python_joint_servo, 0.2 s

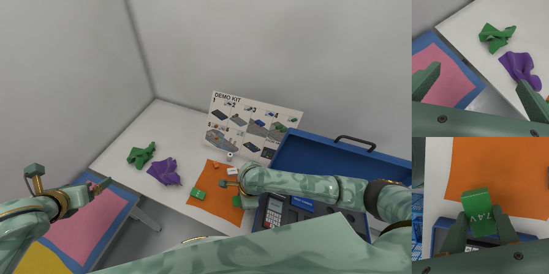R joints 22 44 -68 115 65 -99 13, 262 -192 104, 1 -1 -100, 99 -13 1, 36. L joints -19 37 -2 141 40 -88 56, 353 298 278, 67 0 -74, -1 -100 -1, 110. Torso joints 518. Base. Head -12 52. Camera 95 -15 749, 61 -12 -78, -20 -98 0
right.servo_j([0.385, 0.766, -1.182, 2.007, 1.132, -1.723, 0.225])
right.gripper.move(0.036)
left.servo_j([-0.336, 0.640, -0.038, 2.464, 0.704, -1.539, 0.970])
left.gripper.move(0.110)
torso.move(0.518)
base.move(0.000, 0.000, 0.000)
head.move(-0.201, 0.900)

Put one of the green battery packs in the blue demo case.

right.servo_j([0.373, 0.869, -1.191, 2.058, 1.119, -1.648, 0.051])
right.gripper.move(0.032)
left.servo_j([-0.336, 0.640, -0.039, 2.464, 0.703, -1.540, 0.971])
